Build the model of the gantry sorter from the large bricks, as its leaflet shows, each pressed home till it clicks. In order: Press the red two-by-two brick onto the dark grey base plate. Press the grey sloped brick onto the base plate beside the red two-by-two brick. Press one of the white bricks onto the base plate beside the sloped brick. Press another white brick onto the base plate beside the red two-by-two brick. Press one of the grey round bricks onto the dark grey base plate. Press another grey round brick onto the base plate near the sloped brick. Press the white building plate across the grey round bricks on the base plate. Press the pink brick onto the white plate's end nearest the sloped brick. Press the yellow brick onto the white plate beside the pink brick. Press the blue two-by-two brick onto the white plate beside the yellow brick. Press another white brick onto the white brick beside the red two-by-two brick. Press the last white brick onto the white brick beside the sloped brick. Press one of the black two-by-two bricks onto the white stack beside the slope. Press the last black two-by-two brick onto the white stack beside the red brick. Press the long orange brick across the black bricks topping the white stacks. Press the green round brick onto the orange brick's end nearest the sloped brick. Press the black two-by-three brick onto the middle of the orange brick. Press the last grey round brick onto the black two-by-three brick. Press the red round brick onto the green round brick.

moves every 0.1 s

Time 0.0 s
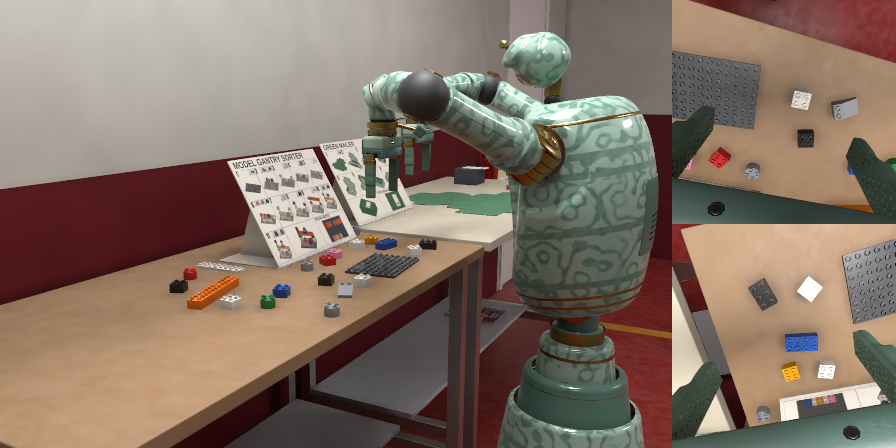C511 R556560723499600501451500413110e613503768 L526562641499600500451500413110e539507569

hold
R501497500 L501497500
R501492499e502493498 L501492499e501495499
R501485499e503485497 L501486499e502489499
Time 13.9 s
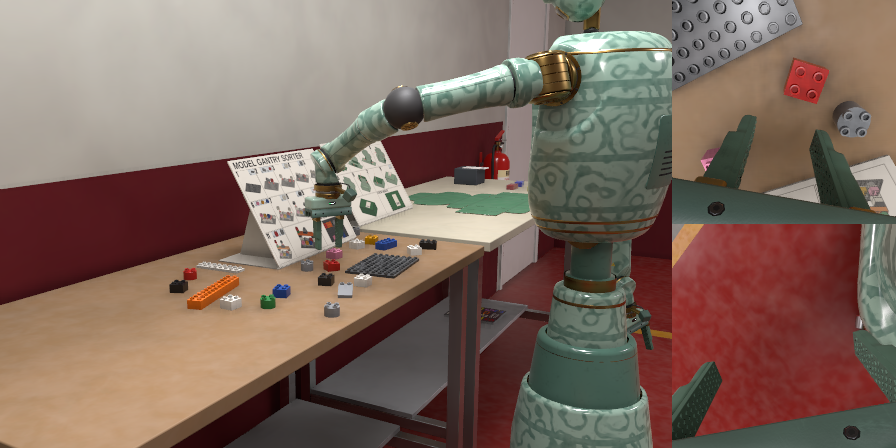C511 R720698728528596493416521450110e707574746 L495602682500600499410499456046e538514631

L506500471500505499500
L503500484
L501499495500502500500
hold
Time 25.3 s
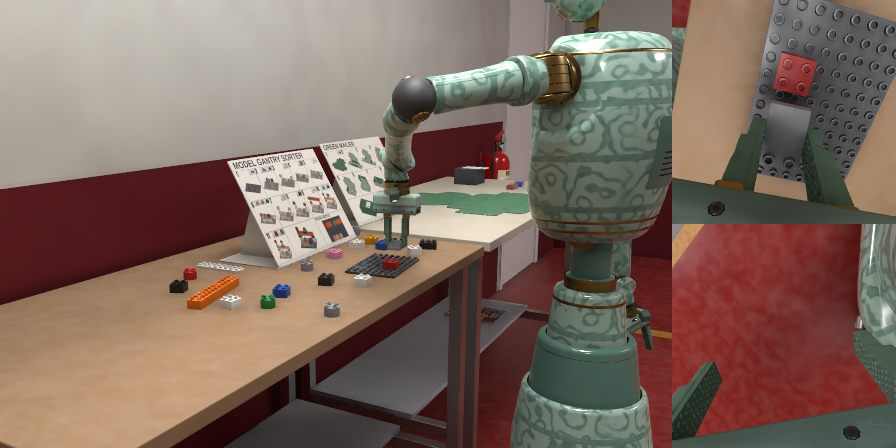C511 R720698728528596493416521450110e707574746 L537600677499600500409500541030e540509616

L504511507501501499500
hold
hold
hold
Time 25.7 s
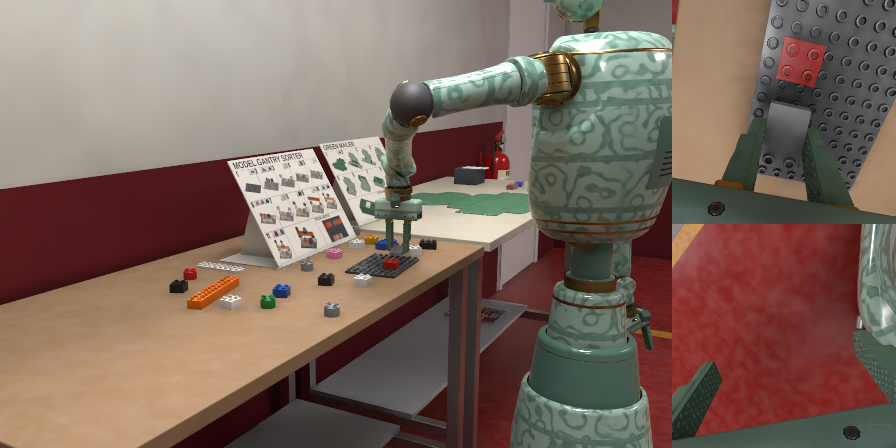C511 R720698728528596493416521450110e707574746 L539604680500600500409500542030e539511618

hold
L501507500
L501513500
L501513500
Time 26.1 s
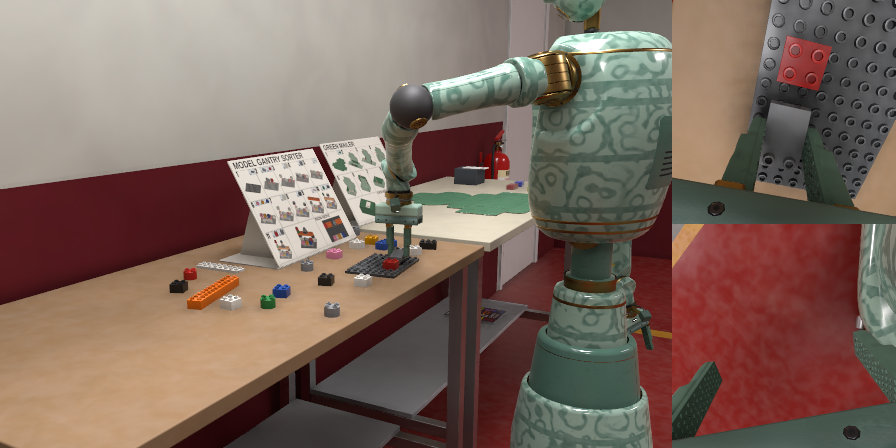C511 R720698728528596493416521450110e707574746 L539608680500600500409500542030e539513619

L500509500
L500506500
L500504500
L500505500
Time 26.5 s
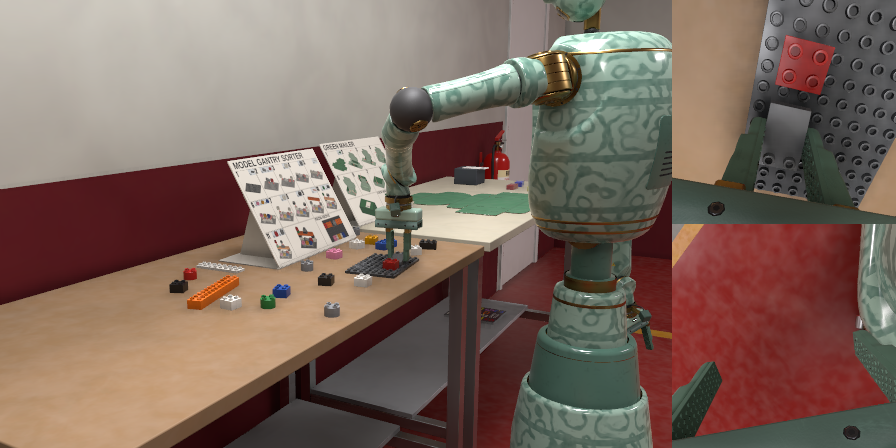C511 R720698728528596493416521450110e707574746 L539610680500600500409500542030e539514620

L500509500
L500511500
L500512500500499500500
L500511500
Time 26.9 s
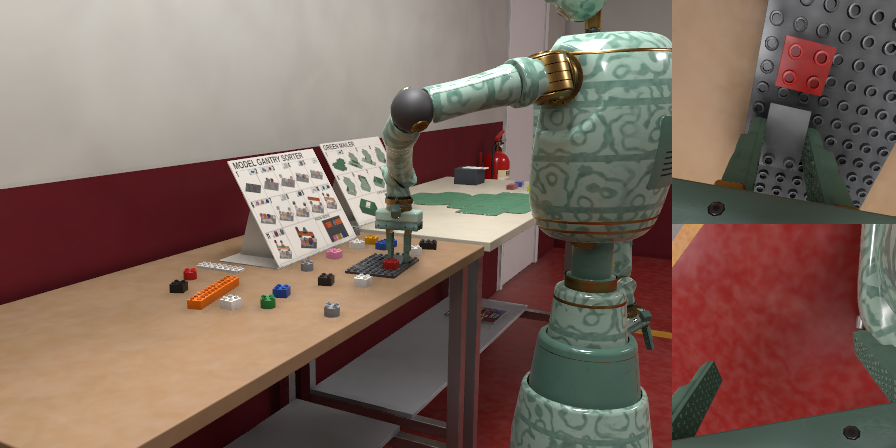C511 R720698728528596493416520450110e707574746 L539611680499600500409499542030e540515620

hold
L500506499
L500502499
L500501500
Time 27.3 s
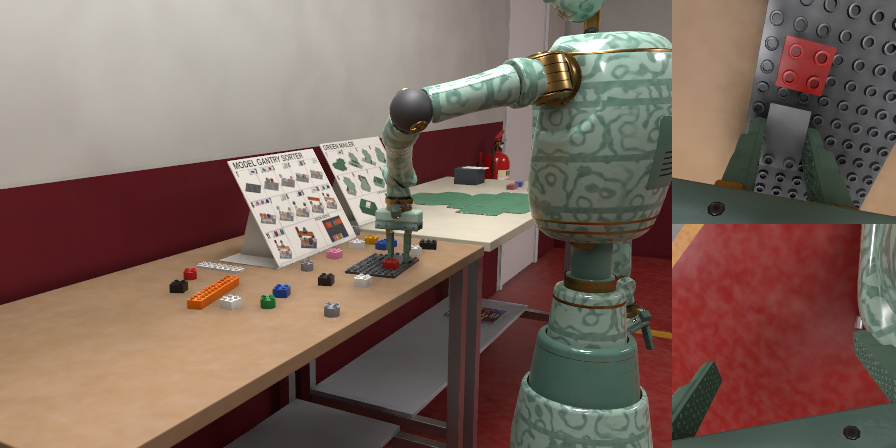C511 R720698728528596493416521450110e707574746 L539611680499600500409499542030e540515620

hold
hold
L501501499500500500510
hold
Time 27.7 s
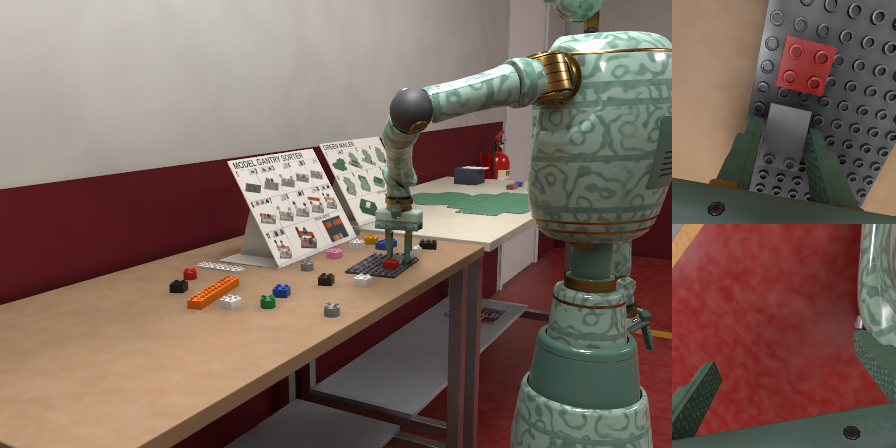C511 R720698728528596493416521450110e707574746 L539611680499600500409499542041e540515620

L500500499500500500507
L500499500
hold
hold
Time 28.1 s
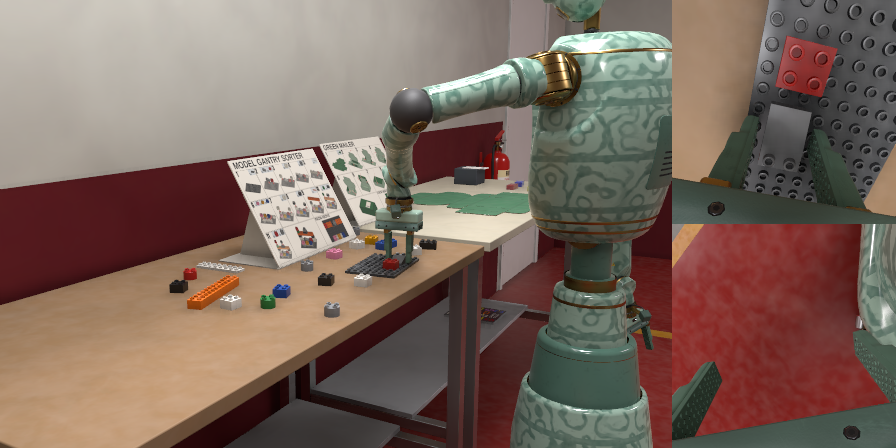C511 R720698728528596493416521450110e707574746 L539611680499600500409499542042e540515620

L500487501500499499504
L501475504500497500500e498486497
L505478513500491500500
L510487523500486500500
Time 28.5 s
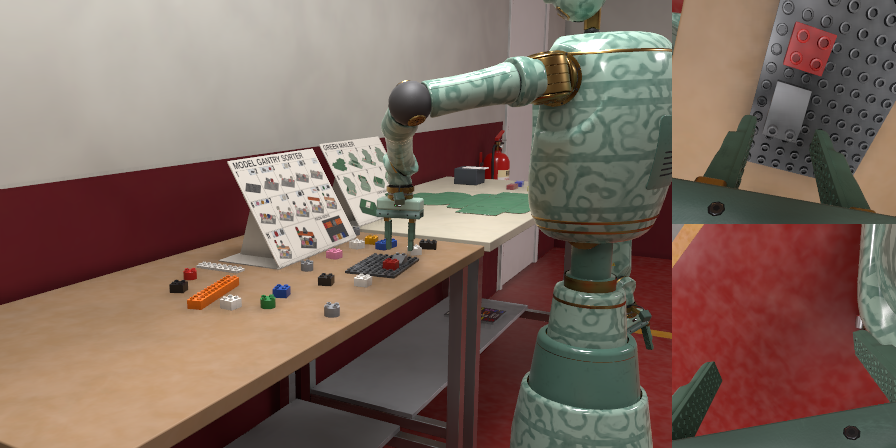C511 R720698728528596493416521450110e707574746 L541603684500600500406500533046e539511620

L512494530500483500500
L512498530499483500500
L513499530499483500500
L513499530500483500500
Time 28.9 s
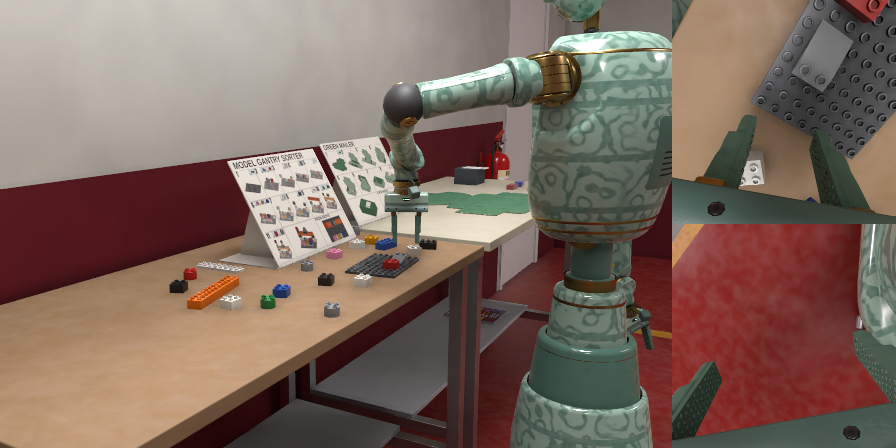C511 R720698728528596493416521450110e707574746 L546602697500600499400500508046e537512632

L512500530501483500500
L512500529500484500500
L512500527500485500500
L510499524500487500500
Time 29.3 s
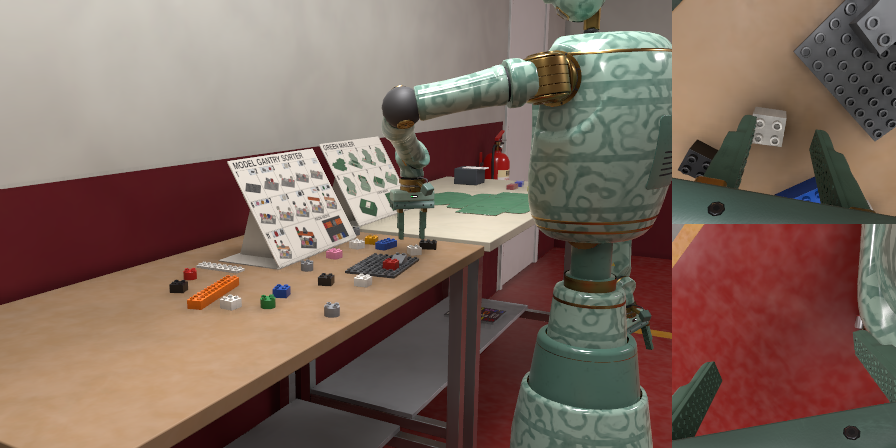C511 R720698728528596493416521450110e707574746 L551602709500600500401500484046e537514645

L506500513500492500500
L502500504
hold
hold
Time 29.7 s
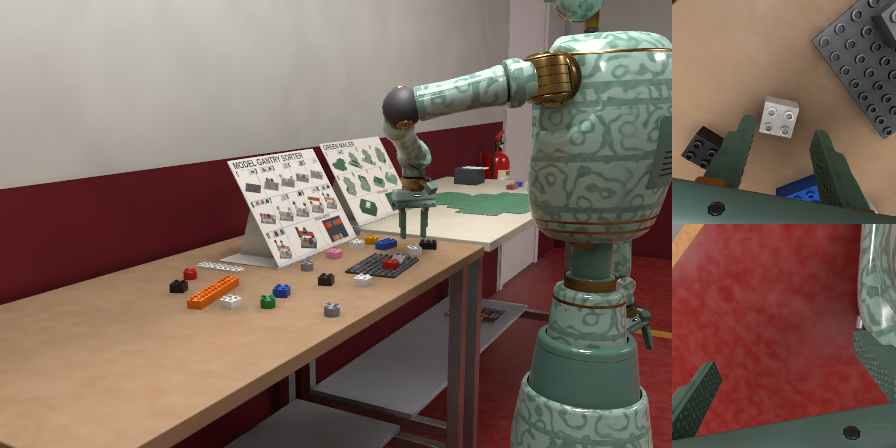C511 R720698728528596493416521450110e707574746 L552602711500600499402500479046e538514649

L502506501
L504512503
L504516502
L501517500501500500500
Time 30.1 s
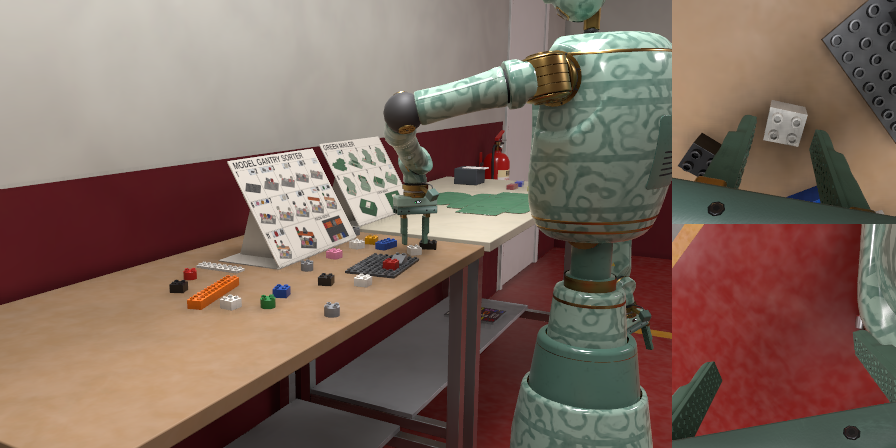C511 R720698728528596493416521450110e707574746 L554607712500600499402500480046e539517650

L500516499e502507503
L500511500
L500506501
hold
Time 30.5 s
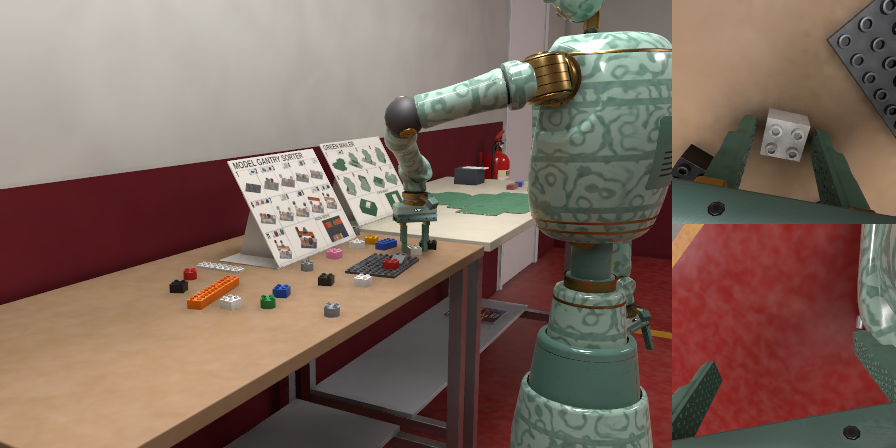C511 R720698728528596493416521450110e707574747 L553612712500600500402500480046e540519651

hold
L500499499500500500472
hold
hold
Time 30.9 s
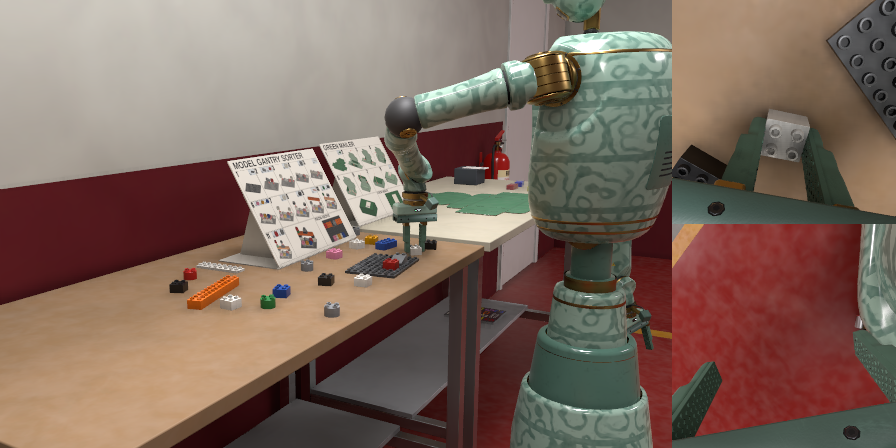C511 R720698728528596493416521450110e707574747 L553612712500600500402500480030e540519651

hold
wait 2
L499491497500504500500
L498483494500508500500
L496483489500512500500
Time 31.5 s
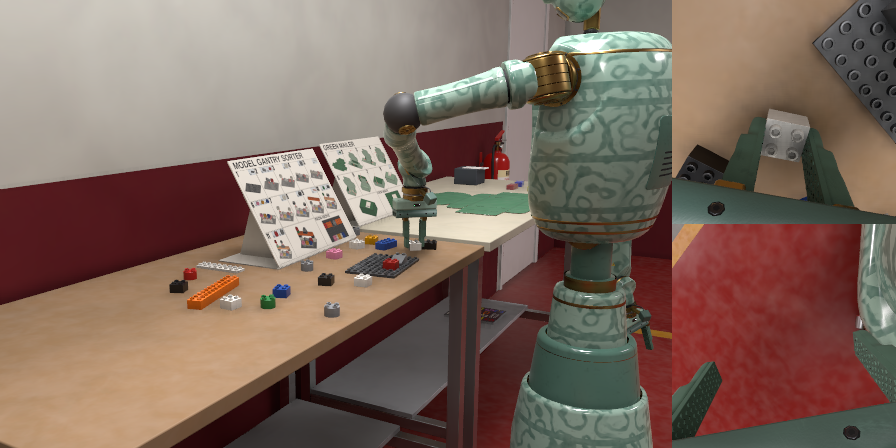C511 R720698728528596493416521450110e707574747 L553607710500600500401500487030e539517649

L493488485500515500500
L492492482500517500500
L492493482500517500500
L492493482500517500500
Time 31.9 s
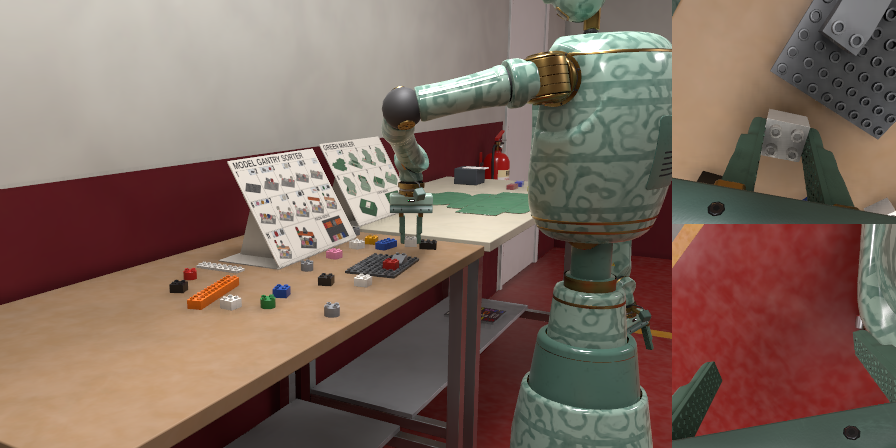C511 R720698728528596493416521450110e707574747 L549604703500600501401500513030e537514641

L492493482499517499500
L492494481499517499500
L493496482500516500500
L494502485500513500500
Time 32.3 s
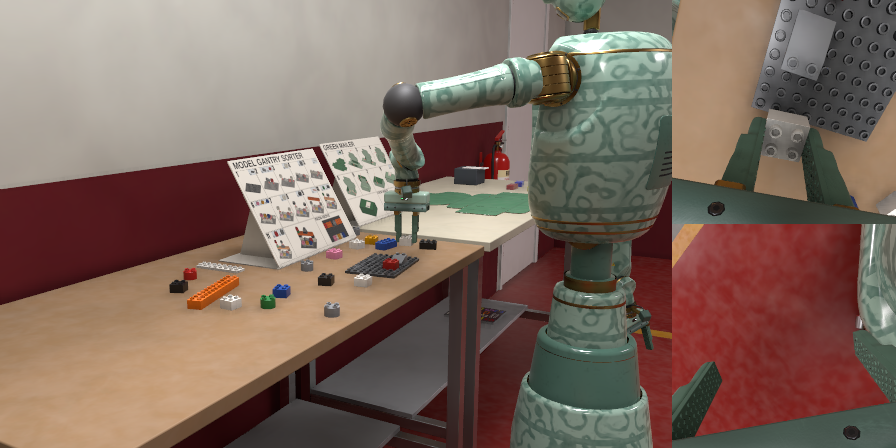C511 R720698728528596493416521450110e707574747 L546602695500600500407500537030e537512632

L496507489500509500500
L498506495500505500500
L499502498
hold
hold
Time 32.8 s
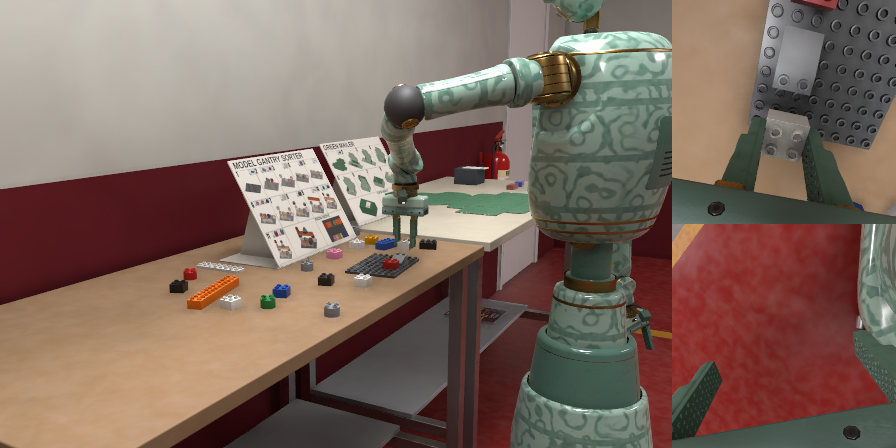C511 R720698728528596493416521450110e707574747 L545604693500600500410500543030e537513630

L501506500
L502513500
L501513500
L500509500
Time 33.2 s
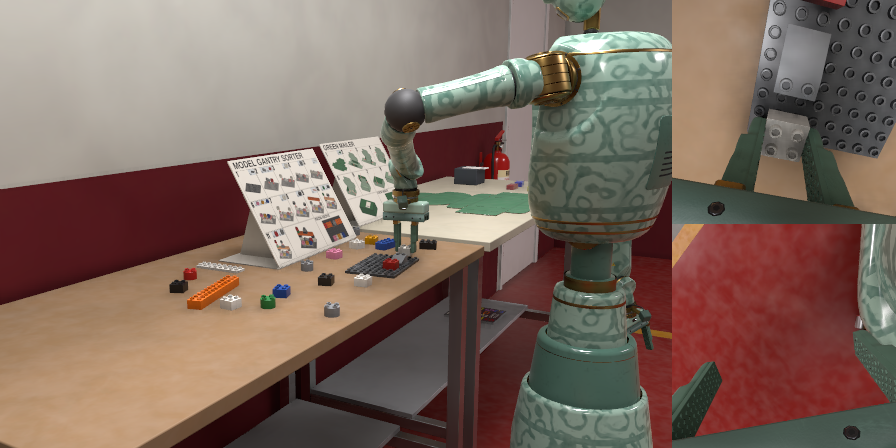C511 R720698728528596493416521450110e707574747 L545608693500600500409500543030e538515631

L501505500
L501504500
L500505500
L500507500
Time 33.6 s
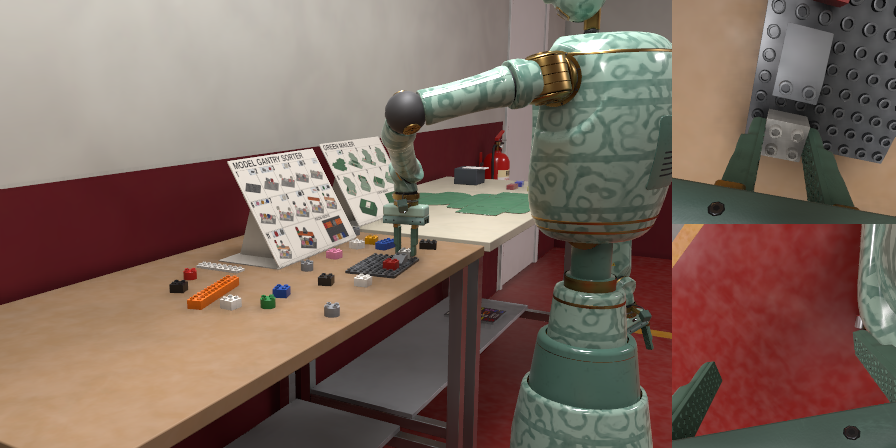C511 R720698728528596493416521450110e707574747 L545610693500600500410500543030e538516632

L500509500
L500509500
hold
hold
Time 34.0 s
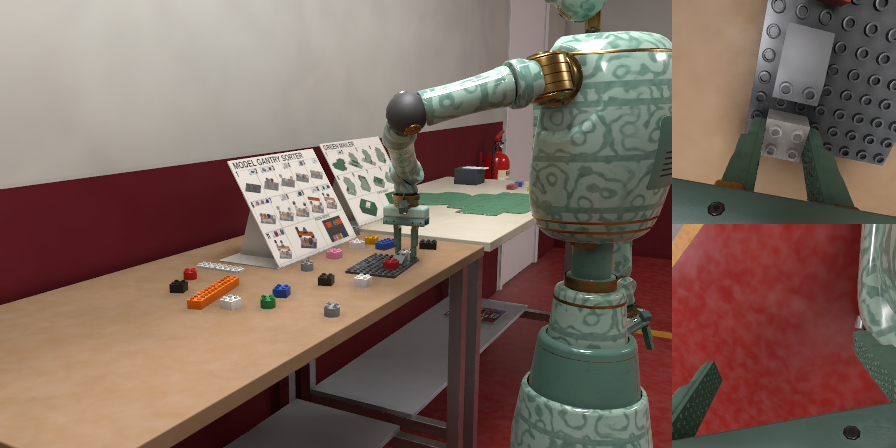C511 R720698728528596493416521450110e707574747 L545610693500600500410500543030e538517632

L500505500
L500501500
hold
L500500500
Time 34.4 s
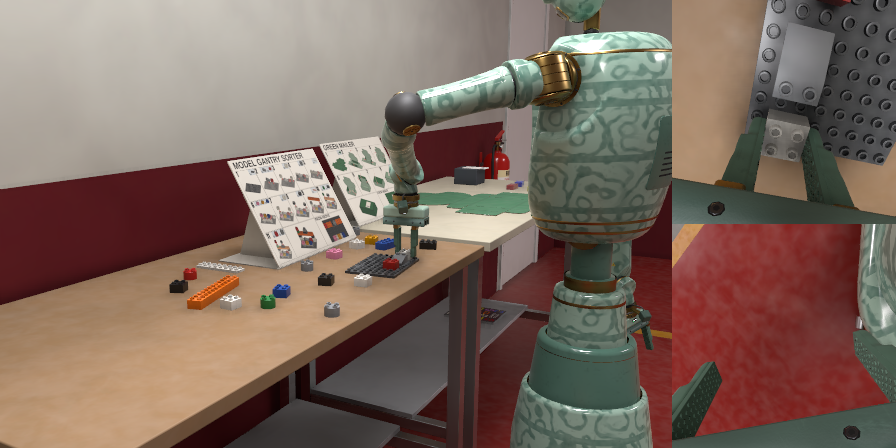C511 R720698728528596493416521450110e707574747 L545610693500600500410500543030e538517632

hold
hold
L500500500500500500510
hold
hold
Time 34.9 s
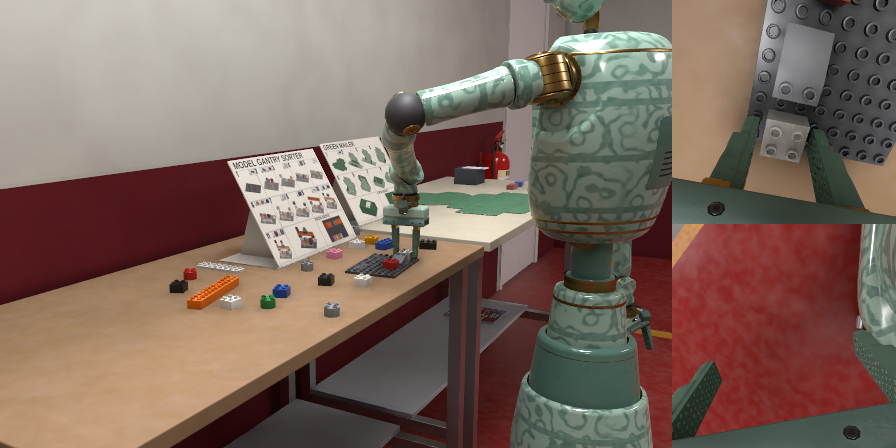C511 R720698728528596493416521450110e707574747 L545610693500600500410500543040e538517632

hold
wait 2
L499486501500501500505
L496474505500502500500
L485477518500506500500
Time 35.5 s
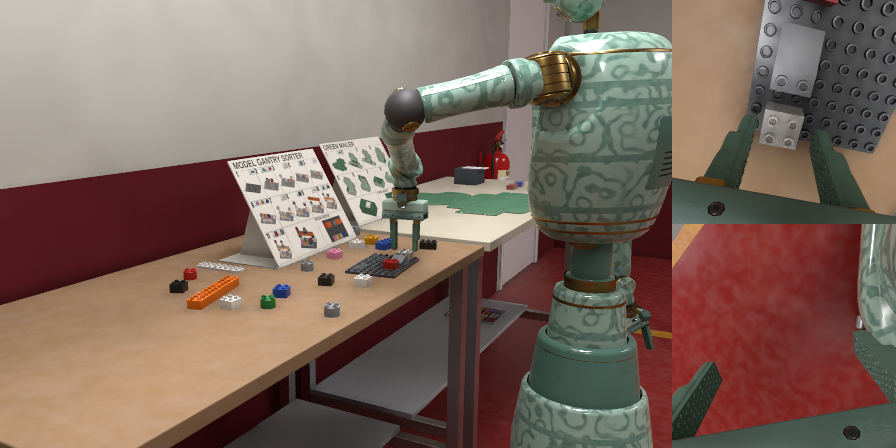C511 R720698728528596493416521450110e707574747 L544605694500600500410500544045e538514631

L475488532500509500500e497493528
L470495539500511500500
L468498540500511500500
L468500540500511500500
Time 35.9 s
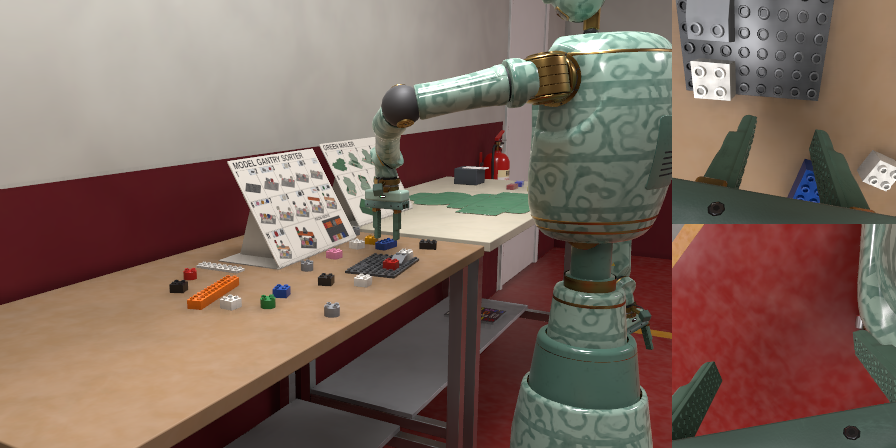C511 R720698728528596493416521450110e707574747 L534602707500600500417500555045e537513645

L469501539500511501500
L470501538500510501500
L472500536500510501500
L477500530501508501500
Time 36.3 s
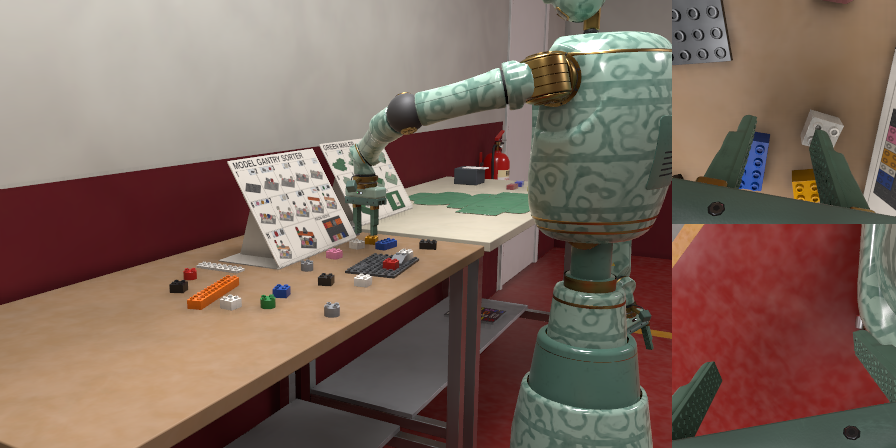C511 R720698728528596493416521450110e707574747 L520602726501600499428501569045e542518663

L482500522501506501500
L490501511
hold
L499500500
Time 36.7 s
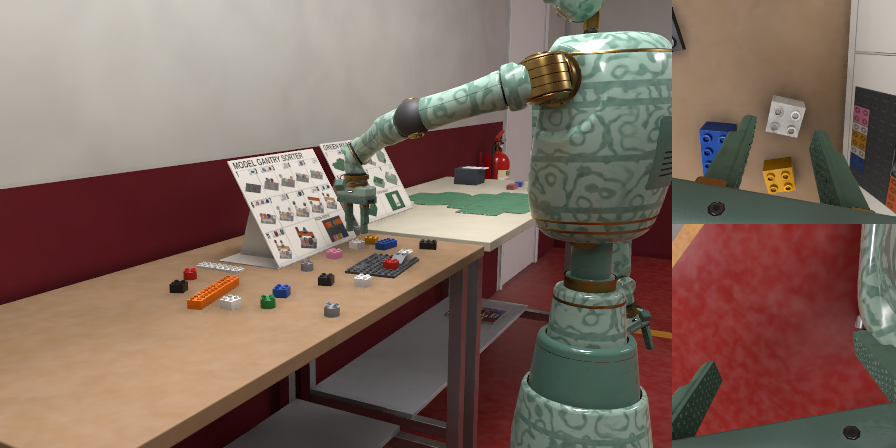C511 R720698728528596493416521450110e707574747 L515602732501600500431501573045e547521672

hold
L500502500
L500512500
L501522501
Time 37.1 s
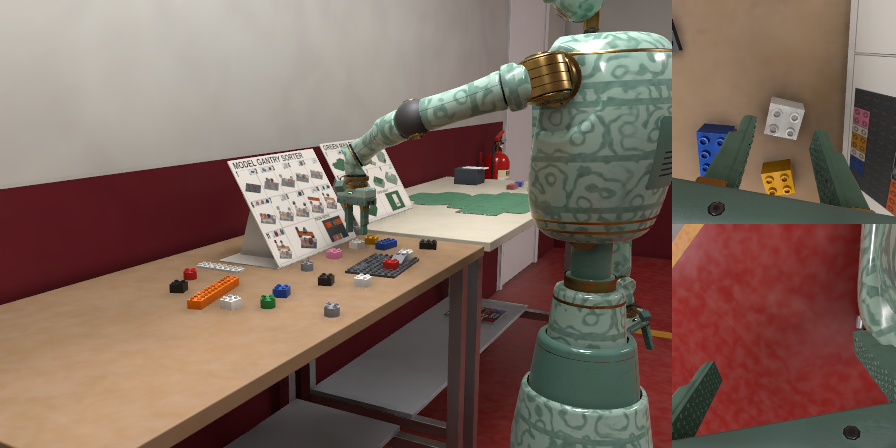C511 R720698728528596493416521450110e707574747 L515604732500600500431500573045e548522673

L501523501
L500517500
L500509500
hold
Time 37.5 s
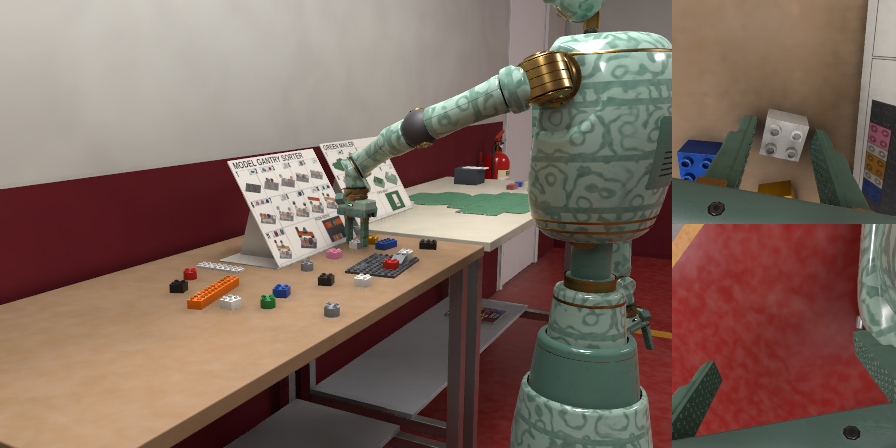C511 R720698728528596493416521450110e707574747 L515611732500600500431500573045e552527677

hold
L500500500500499500473
hold
hold
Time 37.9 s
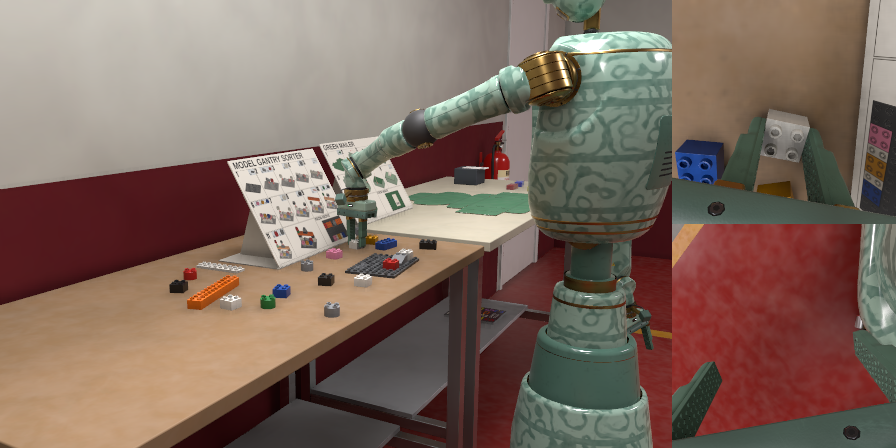C511 R720698728528596493416521450110e707574747 L515612732500600500431500572031e552527677

hold
L500499499
hold
hold
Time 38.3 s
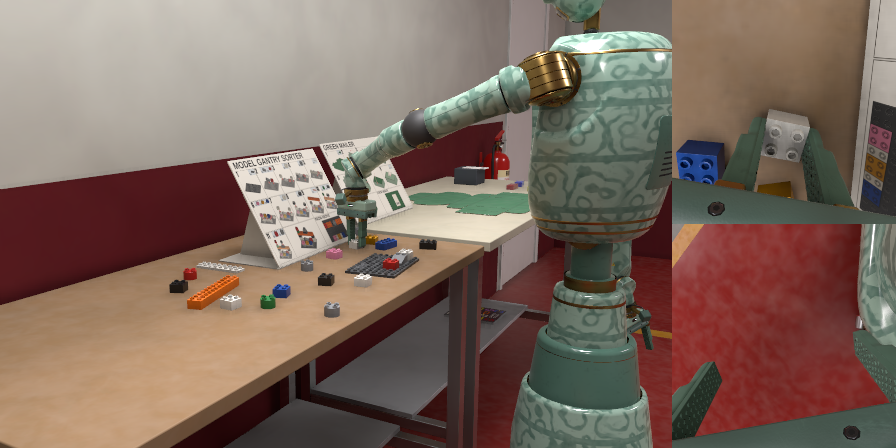C511 R720698728528596493416521450110e707574747 L515612732500600500431500572030e552527677

hold
L501485496500499500500
L502471488500497500500e475475470
L505470470500495500500
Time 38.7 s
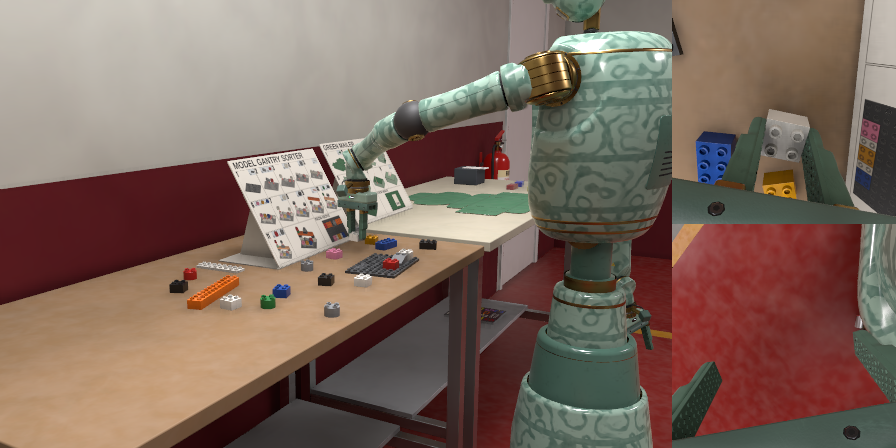C511 R720698728528596493416521450110e707574746 L516604729499600500429499570030e547522670

L509478454500493499500
L511486446500493499500
L511491444499493499500
L511496444499492498500
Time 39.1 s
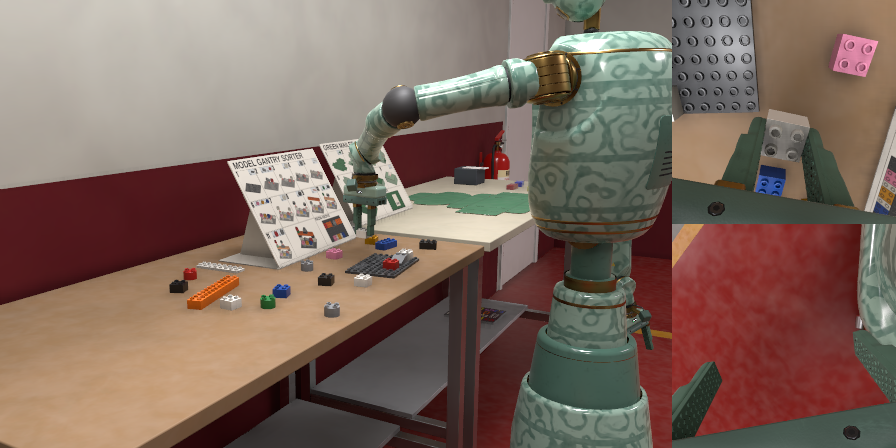C511 R720698728528596493416521450110e707574746 L520599706499600500422499562030e537514645

L511498444499492498500
L511499444499493499500
L511500444500493500500e506490450
L511500444500492499500
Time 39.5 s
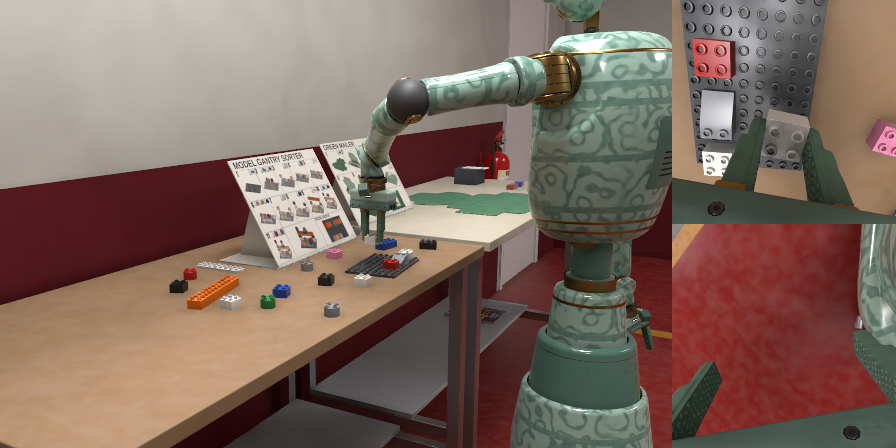C511 R720698728528596493416521450110e707574746 L524598682500600501415499553030e538510622

L511500444499492499500
L510501446499493499500
L509504450500493500500
L507511463500495500500
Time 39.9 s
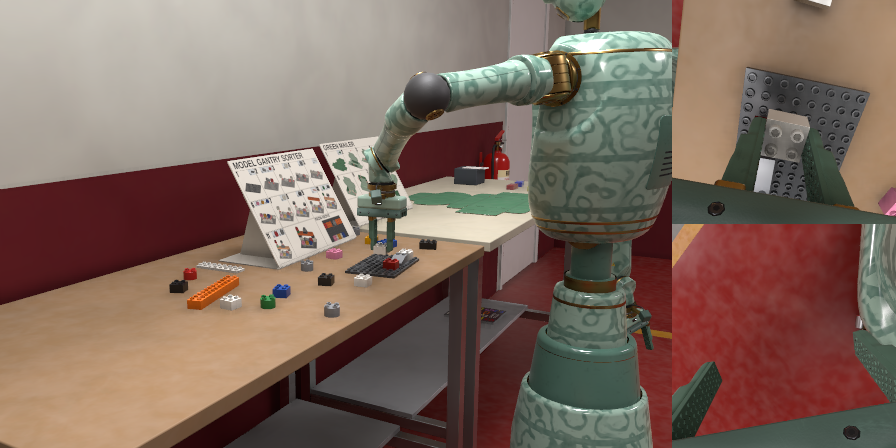C511 R720698728528596493416521450110e707574746 L528600660500600501410500544030e545507602

L504516478499497499500
L502511490
hold
hold
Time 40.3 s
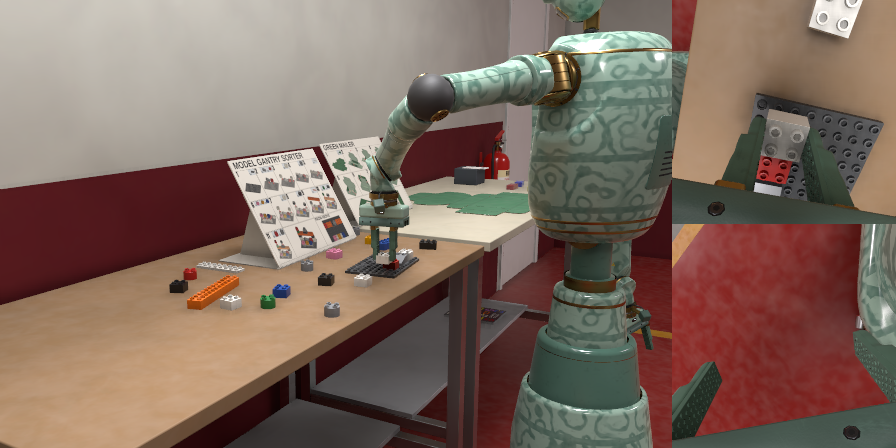C511 R720698728528596493416521450110e707574746 L528604656501600500409501542030e547508599

hold
L499507501
L499514501
L500514500
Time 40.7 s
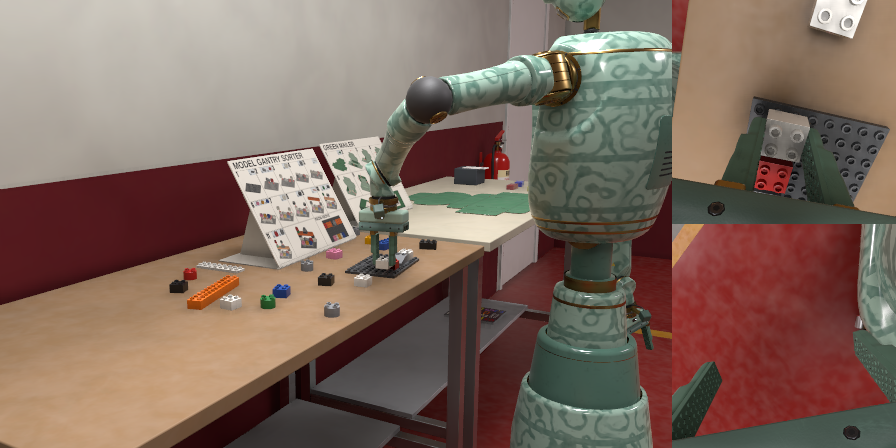C511 R720698728528596493416521450110e707574746 L528607657501600499409501542030e546509601

L500509500
L500505500
L500504500
L500505500
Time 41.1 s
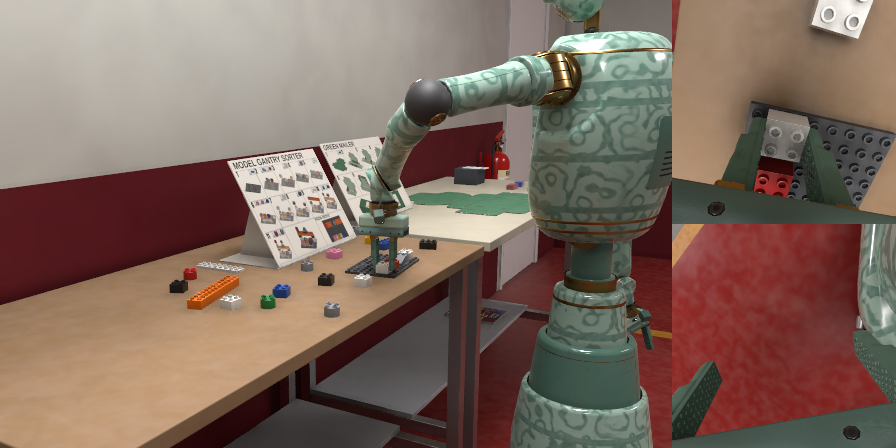C511 R720698728528596493416521450110e707574746 L528610657501600500410501543030e545510602

L500507500
L500509500
L500509500
L500509500500500500500
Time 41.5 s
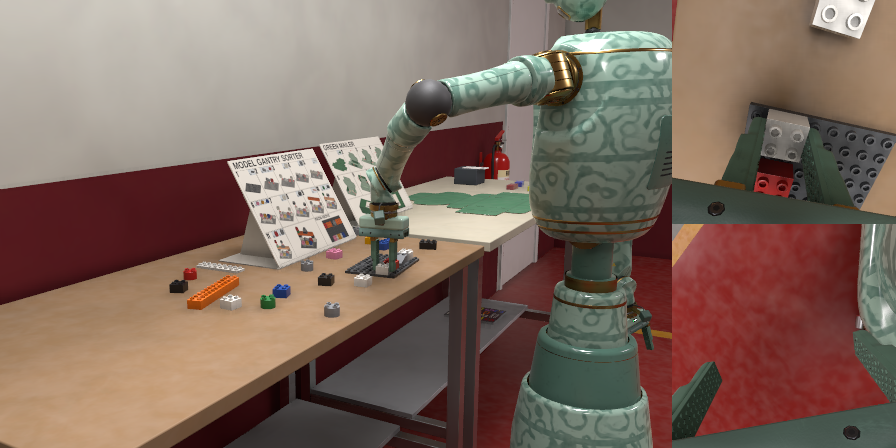C511 R720698728528596493416520450110e707574746 L528610657500600500409500543030e545511603

hold
L500505499
L500502499
L500501500
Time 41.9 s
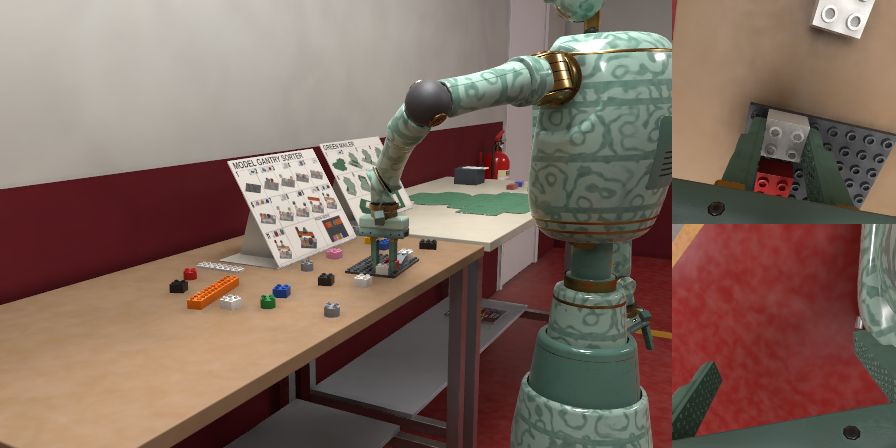C511 R720698728528596493416521450110e707574746 L528610657500600500410500543030e545511602

hold
hold
L501501500500500500510
hold
L500501500500500500507
